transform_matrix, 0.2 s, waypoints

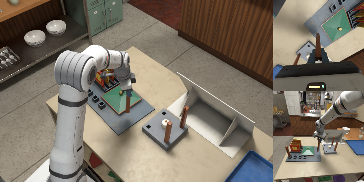R 564 127 240, 16 -8 -98, 71 70 5, 17. Base. Camera -85 -384 1207, 53 38 -76, 59 -81 1
matrix: -0.689 0.707 0.156 0.564 0.704 0.705 -0.084 0.127 -0.169 0.052 -0.984 0.240; gripper: 0.017
base: 0.000 0.000 0.000

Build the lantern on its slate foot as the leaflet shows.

matrix: -0.435 0.891 0.127 0.564 0.886 0.449 -0.117 0.085 -0.162 0.061 -0.985 0.234; gripper: 0.000
base: -0.001 0.000 0.000
